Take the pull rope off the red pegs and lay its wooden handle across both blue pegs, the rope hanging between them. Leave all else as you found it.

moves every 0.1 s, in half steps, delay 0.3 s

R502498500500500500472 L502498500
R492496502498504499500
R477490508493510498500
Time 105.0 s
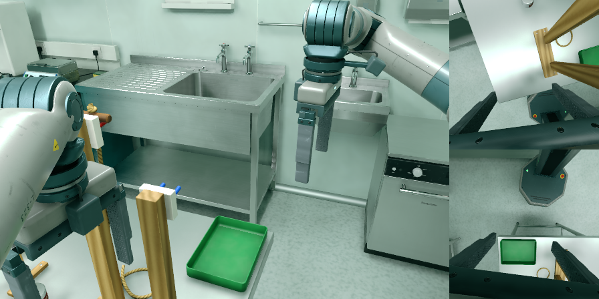C527 R544589403500600500451500413128e588536474 L453600336500600500549500587128e464550253

R451480517486522495500
R420468527480536493500
R395460535473546490500
R378454539468554489500e475508492
R368450540468556489500
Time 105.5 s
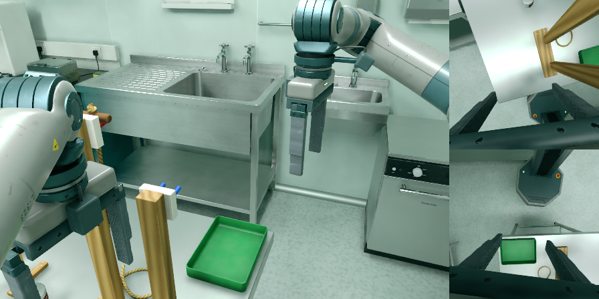C527 R538586405502600494443496418100e587538474 L453600336500600500549500587128e464550254

R364448541466558490500
R361446538466558490500
R360446536466560490500
R358446534466560490500
R356446533466560490500e428490454
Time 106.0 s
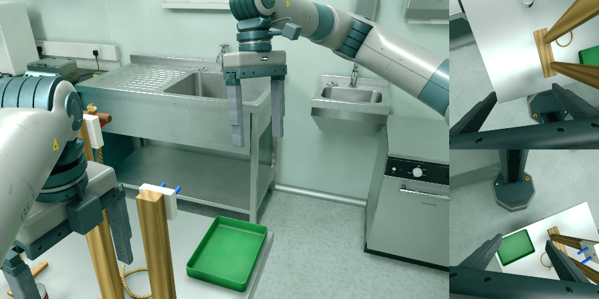C527 R513577412504596471417487446100e581539471 L453600336500600500549500587128e464550253

R352446527466560490500e418490445
R351444524468560489500e413484433
R349444516468560489500
R347446508468560489500
R351448491467558492500
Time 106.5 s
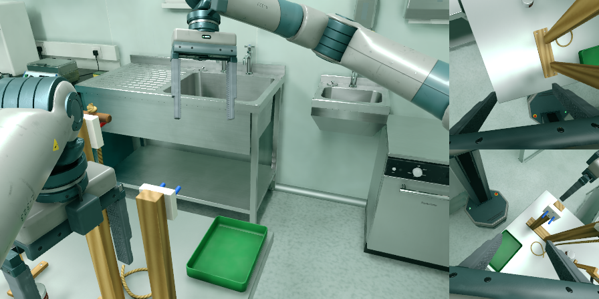C527 R484567418497586449402487485100e566538462 L453600336500600500549500587128e464550253

R357454473469558491500
R382462458473550492500
R413474450478540495500
R448484458485528498500
R476492471
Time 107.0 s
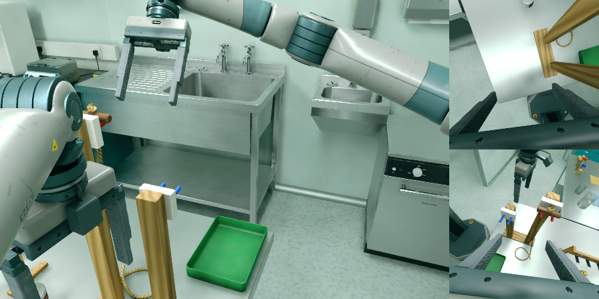C527 R456558417481575436403497525100e548535445 L452600336500600500549500587128e464550253

R493494487
hold
hold
hold
hold
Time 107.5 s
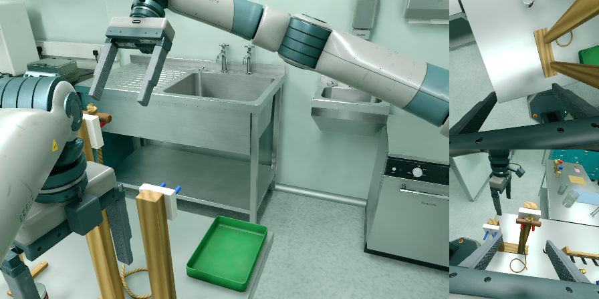C527 R449556411474571434407500536100e546536442 L453600336500600500549500587128e464550253

hold
hold
R510498499
hold
hold
hold
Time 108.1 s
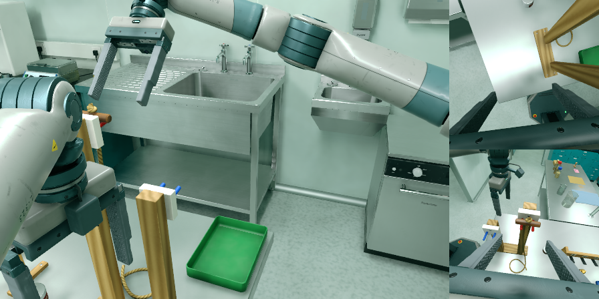C527 R448556411474571434407500536100e546536442 L453600336500600500549500587128e464550253

R506498499
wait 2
R498502486
R491506473
R481512451
R474516439
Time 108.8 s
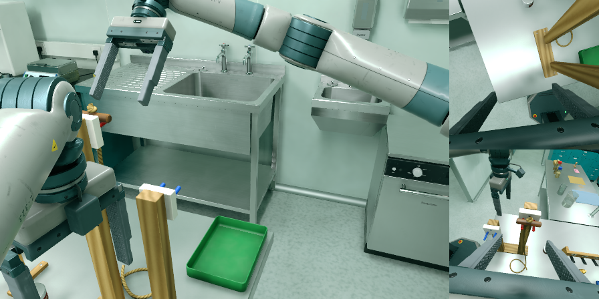C527 R449556411474571434407500536100e547536443 L453600336500600500549500587128e464550253

R471516433
R473516435
R480512445500500500500
R487510458
R494504475
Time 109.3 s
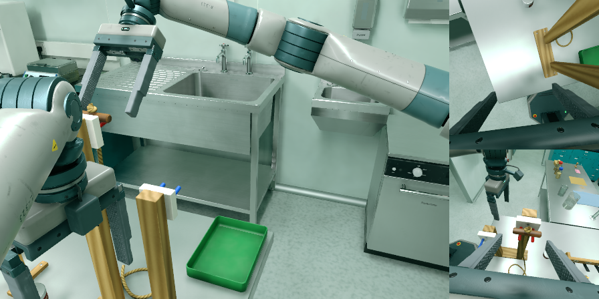C527 R444559400474571434407500536100e543537438 L452600336500600500549500587128e464550253

R498502486
hold
R506498499500500500460
R506498500500500500460
R506498500500500500460
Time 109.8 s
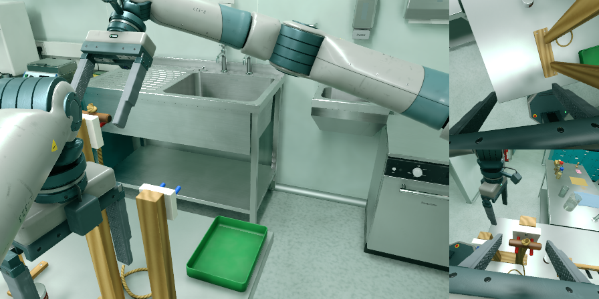C527 R441560395474571434407500536100e540538435 L453600336500600500549500587128e464550253

R506498500500500500490
R504498499500500500490
R504498501500500500490
hold
hold
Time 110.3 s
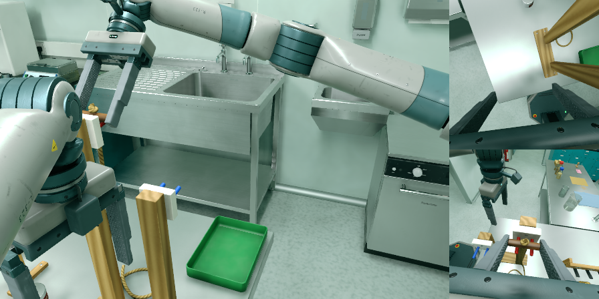C527 R441560395475571434407500536069e540538435 L453600336500600500549500587128e464550253

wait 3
R506488500
R508480506
R513476519
R522480536
R535490557
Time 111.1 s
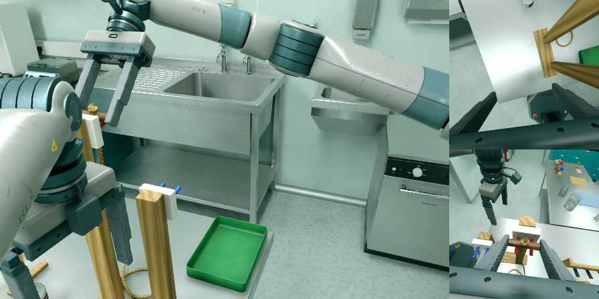C527 R441559395475571434407500536069e540537434 L452600336500600500549500587128e464550253

R550502568
R565524554
R578546530
R585562501e581550599
R588570482e581552591
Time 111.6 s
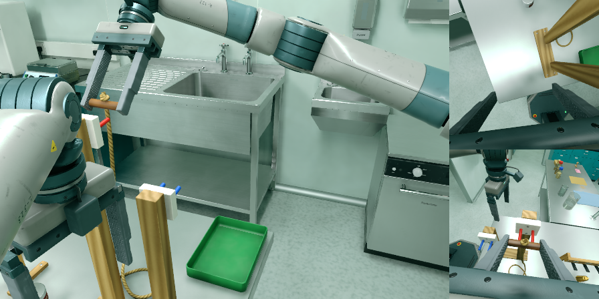C527 R447558404474571434407500536069e546537442 L452600336500600500549500587128e464550253

R590572473e574548578
R589574469e573546568
R587574468e569546559
R584574466
R575570462
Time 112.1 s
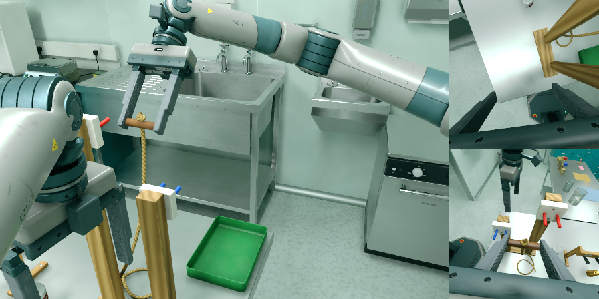C527 R463571403474571435407499537069e562546461 L453600336500600500549500587128e464550253

R564562459
R543546458
R523530461
R509516471
hold
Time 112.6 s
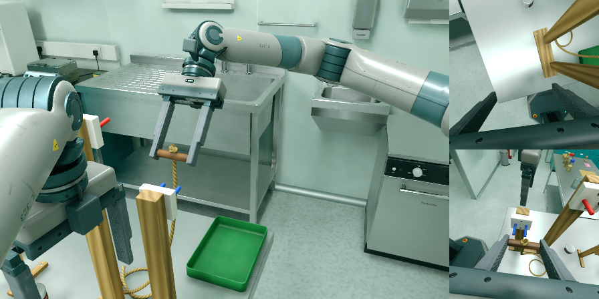C527 R476584396474571434407500536069e572553469 L453600336500600500549500587128e464550253

hold
hold
hold
hold
hold
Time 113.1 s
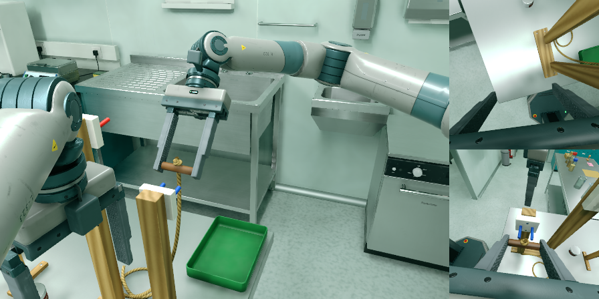C527 R477587392475571434407500536069e572554469 L453600336500600500549500587128e464550253

hold
R500496500
hold
hold
R502498500
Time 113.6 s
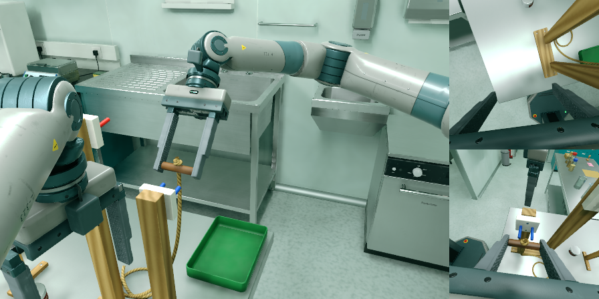C527 R477587392475571434407500536069e572554469 L453600336500600500549500587128e464550253

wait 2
R499500488
R494500477
R488502462
R484504454
R484508453
R485512456
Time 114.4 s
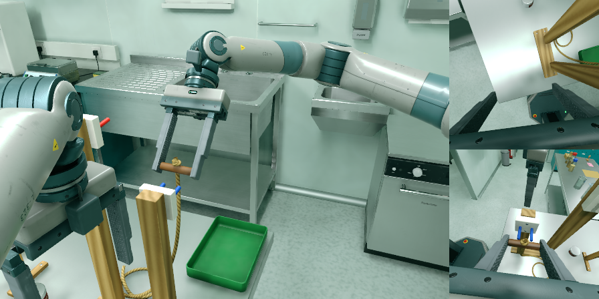C527 R476587390475571434407500536069e570554468 L453600336500600500549500587128e464550253

R490514468
R495516481
hold
hold
R504502499
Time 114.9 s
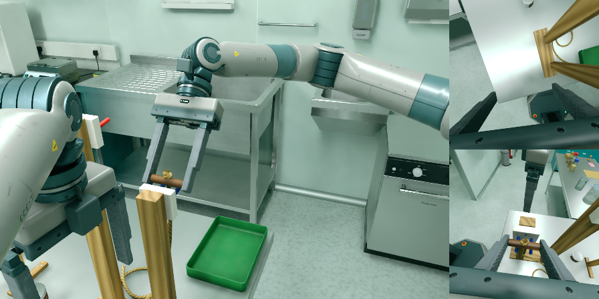C527 R473589382475571434407500536069e565555464 L453600336500600500549500587128e464550253

hold
hold
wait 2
R502498500500500500531
hold
hold
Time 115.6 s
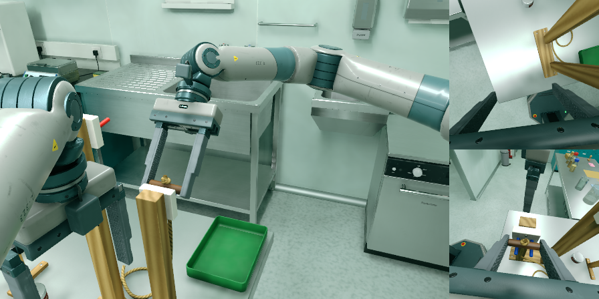C527 R472590382475571434407500536069e565555464 L453600336500600500549500587128e464550253

hold
R504498501
R509494510
R512488524
R522480546
R529470567
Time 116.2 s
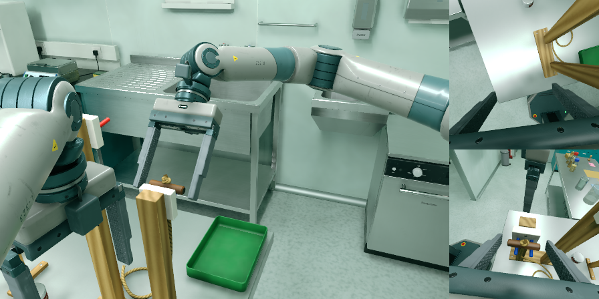C527 R472590382475571434407500536100e565555464 L453600336500600500549500587128e464550253

R536462586e551488530
R542458599
R542458599
R540460591
R533468574500500500500
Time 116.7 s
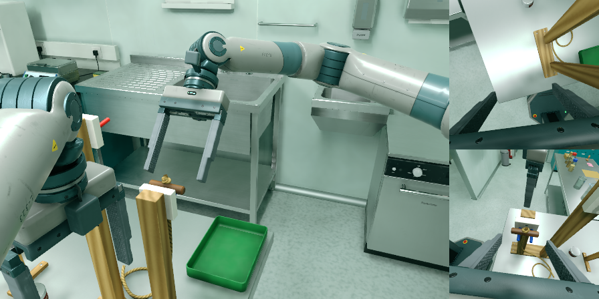C527 R477585395474571434407500536100e573554469 L453600336500600500549500587128e464551253

R525476556
R517486533
hold
R505496505
hold
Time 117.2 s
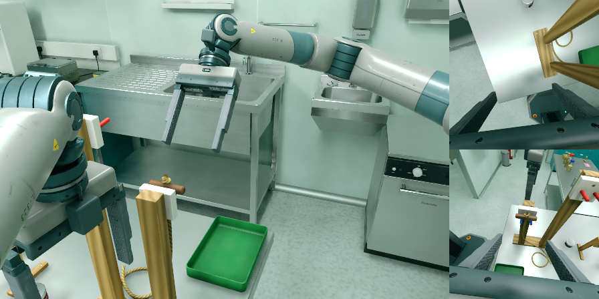C527 R483579409474571434407500536100e581553474 L453600336500600500549500587128e464551253

hold
hold
hold
hold
hold
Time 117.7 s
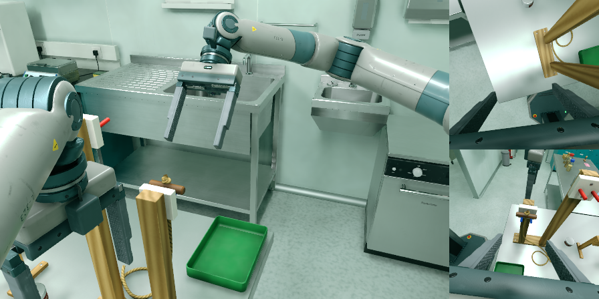C527 R483579410474571434407500536100e581552474 L453600336500600500549500587128e464551253

hold
hold
hold
hold
hold
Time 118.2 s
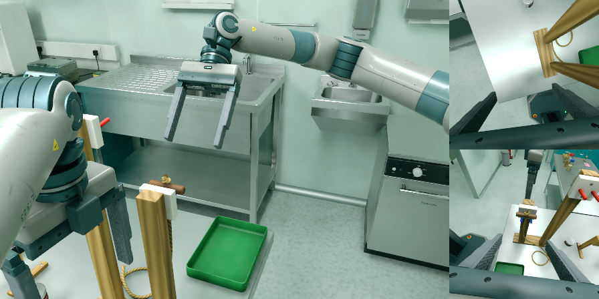C527 R483579410474571434407500536100e581552474 L453600336500600500549500587128e464551253

done
